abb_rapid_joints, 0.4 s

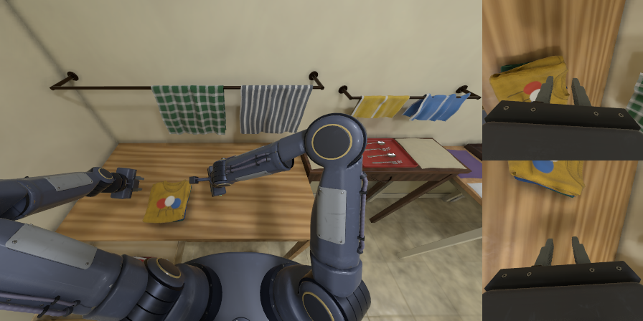R joints -28 46 18 107 -69 28 -10, 430 126 1002, 36 32 -87, 87 22 44, 34. L joints 55 14 19 115 -3 15 45, 433 442 1005, 52 2 -86, 85 -9 51, 34. Torso joints 586. Base. Head 0 49. Camera 51 2 1597, 66 0 -75, 0 -100 0
T_ROB_R: MoveAbsJ [-28.0,45.9,18.4,106.8,-69.1,28.2,-9.7], vmax, fine, tool0;
T_ROB_R: g_MoveTo 34.0;
T_ROB_L: MoveAbsJ [54.6,14.0,19.1,114.7,-3.3,14.7,44.7], vmax, fine, tool0;
T_ROB_L: g_MoveTo 34.1;
Set_torso [586.3];
Set_base [0.0,0.0,0.0];
Set_head [0.0,48.8];

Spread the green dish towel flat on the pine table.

T_ROB_R: MoveAbsJ [-21.2,44.9,17.4,106.9,-77.2,18.6,-21.4], vmax, fine, tool0;
T_ROB_L: MoveAbsJ [60.1,18.9,26.7,113.4,-3.3,1.9,38.9], vmax, fine, tool0;
Set_base [0.3,-0.1,0.0];
Set_head [-0.1,48.7];
